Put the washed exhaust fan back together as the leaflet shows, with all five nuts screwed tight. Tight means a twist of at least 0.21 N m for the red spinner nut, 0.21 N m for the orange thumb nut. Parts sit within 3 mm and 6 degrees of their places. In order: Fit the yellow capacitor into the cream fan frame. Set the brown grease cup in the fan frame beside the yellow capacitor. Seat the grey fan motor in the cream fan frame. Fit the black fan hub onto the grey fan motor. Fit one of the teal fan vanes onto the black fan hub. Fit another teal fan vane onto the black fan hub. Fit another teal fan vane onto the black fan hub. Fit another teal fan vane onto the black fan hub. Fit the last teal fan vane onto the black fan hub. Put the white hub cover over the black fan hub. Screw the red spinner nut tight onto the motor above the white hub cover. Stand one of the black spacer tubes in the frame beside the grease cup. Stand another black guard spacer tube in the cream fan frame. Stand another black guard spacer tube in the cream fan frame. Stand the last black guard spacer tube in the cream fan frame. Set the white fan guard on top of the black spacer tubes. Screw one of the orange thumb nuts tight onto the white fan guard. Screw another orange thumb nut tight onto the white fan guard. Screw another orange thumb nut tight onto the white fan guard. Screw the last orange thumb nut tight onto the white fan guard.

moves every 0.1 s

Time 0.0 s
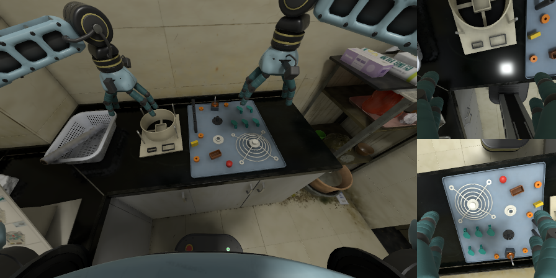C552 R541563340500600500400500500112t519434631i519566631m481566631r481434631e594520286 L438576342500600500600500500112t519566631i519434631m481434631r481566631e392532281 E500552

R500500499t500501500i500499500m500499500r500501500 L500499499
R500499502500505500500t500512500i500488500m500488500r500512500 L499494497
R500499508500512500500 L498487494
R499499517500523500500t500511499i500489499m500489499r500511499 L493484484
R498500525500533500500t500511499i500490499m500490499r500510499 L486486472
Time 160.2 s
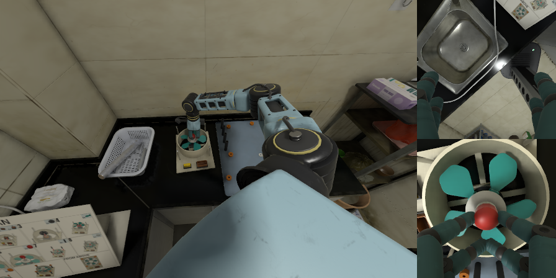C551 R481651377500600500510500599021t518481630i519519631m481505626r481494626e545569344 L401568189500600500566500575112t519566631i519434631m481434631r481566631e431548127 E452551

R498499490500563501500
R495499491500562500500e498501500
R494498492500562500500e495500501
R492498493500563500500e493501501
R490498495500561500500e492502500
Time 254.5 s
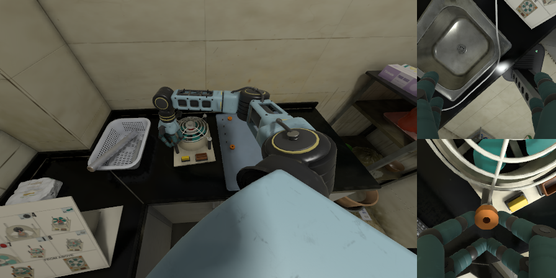C551 R457631350494599487590500457019t518483630i519518630m481505626r481495626e536573344 L401567189500600500566500575112t519566631i519434631m481434631r481566631e430548128 E452551

R498501500500524500500r500517489
R496501502499541501500t500520492r500517490
R494501505499554501500i500467482
R494501507500563500500
R495501508500566500500e503502499
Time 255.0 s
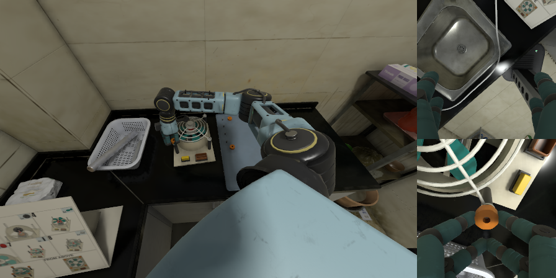C551 R454631352487599494542500409019t518483631i519518630m481505626r481495626e537574344 L401567189500600500566500575112t519566631i519434631m481434631r481566631e430548128 E452551

R497501509500567500500e502500500
R499501510500567501500
R501501510500567501500
R503501510500567501500
R505501509500567501500i500468482m500483490
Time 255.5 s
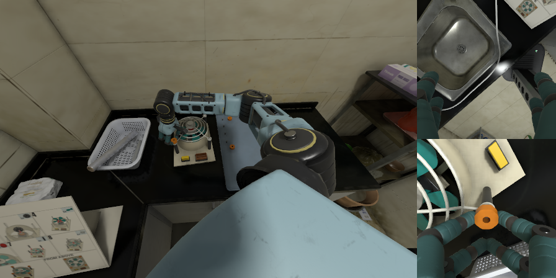C551 R455631356488599508446500416019t518482631i519518630m481505626r481495626e537575344 L401567189500600500566500575112t519566631i519434631m481434631r481566631e430548128 E452551

R507500508500567501500
R508501507500567500500
R509501505500567500500
R510500503500567500500
R511500501501568500500
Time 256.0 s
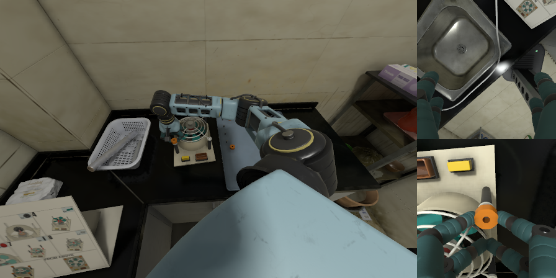C551 R459631358500599514400500501019t518482631i519518630m481505626r481495626e535578343 L401567189500600500566500575112t519566631i519434631m481434631r481566631e430548128 E452551

R511500499501568500500e491506497
R510500497501568500500
R509500495500567500500
R508500494500567500500
R507500492500567500500
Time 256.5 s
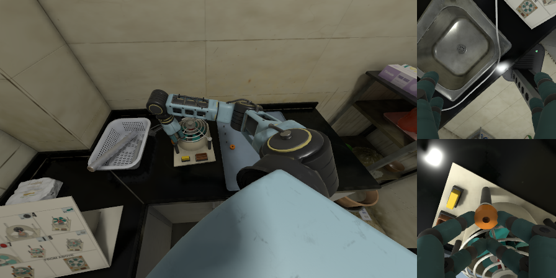C551 R463631356512599507448500586019t518482631i519518630m481505626r481495626e532582340 L401567189500600500566500575112t519566631i519434631m481434631r481566631e431548128 E452551

R505500491500567500500e495505497
R503500491500567500500e497501499
R502500490500567499500e499496502
R500500490500566500500t500520492i500469483m500484490r500516491e500499501
R497500491500566500500e501504498
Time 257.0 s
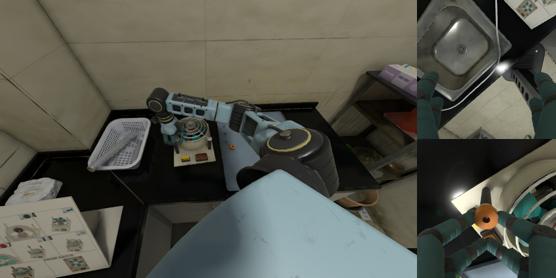C551 R463631351513599493545500589019t518482631i519518630m481505626r481495626e531583340 L401567189500600500566500575112t519566631i519434631m481434631r481566631e431548127 E452551

R495500491500566500500e500508496
R493500493500565500500
R493500495500556500500
R495500497500543500500
R497500499500525500500
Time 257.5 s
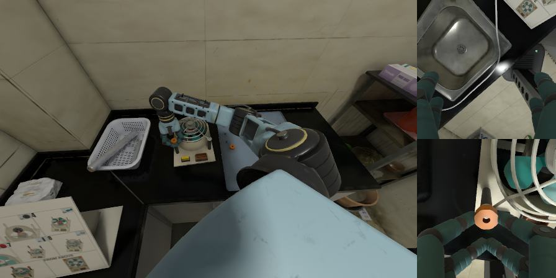C551 R460631349504599486597500526019t518482631i519518630m481505626r481495626e531586338 L401567189500600500566500575112t519566631i519434631m481434631r481566631e430548128 E452551

R499500499500512500500
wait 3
Rt500515494i500476489m500488493r500512493
Rt500505498i500491497m500496498r500504498
Rt500499500i500501500m500501500r500499500
Rt500497500i500503500m500503500r500497500
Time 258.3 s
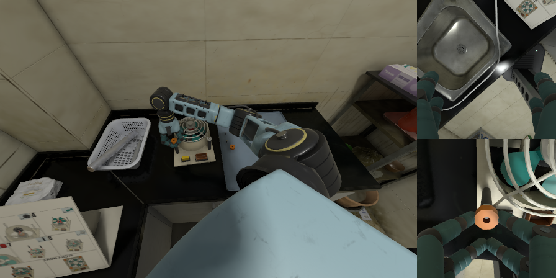C551 R460631349503599486598500520022t518481631i519519631m481507627r481494627e531587337 L401567189500600500566500575112t519566631i519434631m481434631r481566631e430548128 E452551

Rt500495500i500504500m500504500r500495500
Rt500491500i500509500m500514502r500486502
Rt500494500m500515503r500485503
Ri500503500m500513503r500487503
R502499500500498500500m500508502r500492502
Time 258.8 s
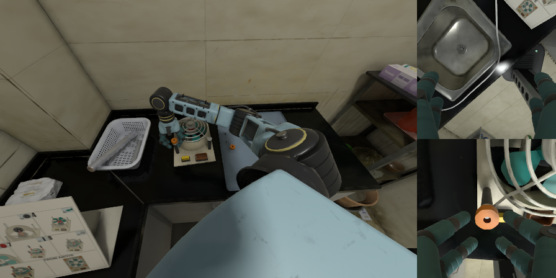C551 R460631349503599486598500520039t518473631i519528631m481519629r481481629e531587337 L401567189500600500566500575112t519566631i519434631m481434631r481566631e431548128 E452551

R503498501500489500500m500505501
R504496502500476500500m500503501r500497501
R506495503500460500500
R507495504500447500500
R507496505500439500500
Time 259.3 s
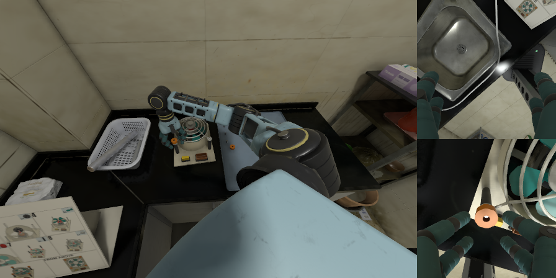C551 R461630350509599488581500558038t518473631i519527631m481526631r481474631e530585339 L401567189500600500566500575112t519566631i519434631m481434631r481566631e431548128 E452551

R506498506500435500500
R505499507500434500500e499487506
R503499508500435500500e501487506
R502499509500435500500e502488506
R500499509500435500500e503490505
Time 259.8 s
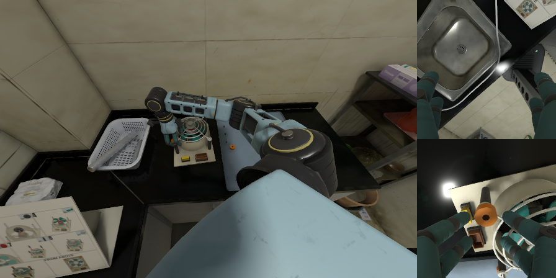C551 R463629354515599501496500600038t518473631i519527631m481526631r481474631e530580341 L401568189500600500566500575112t519566631i519434631m481434631r481566631e431548128 E452551

R498499508500435500500e504492504
R497499507500435500500e505491504
R496499506500435500500e507491504
R494500505500435500500
R493500504500435500500
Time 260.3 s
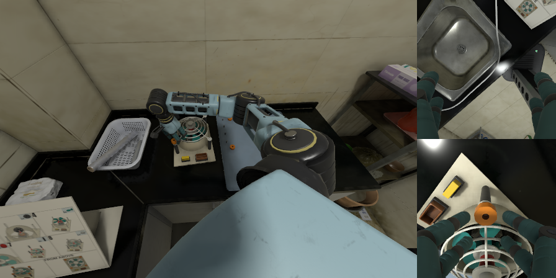C551 R461629357507599513414500551038t518473631i519527631m481526631r481474631e533576343 L401567189500600500566500575112t519566631i519434631m481434631r481566631e431548128 E452551

R493500502500434500500
R493499500500434500500
R493499498500435500500
R493499497500435500500
R493499496500435500500
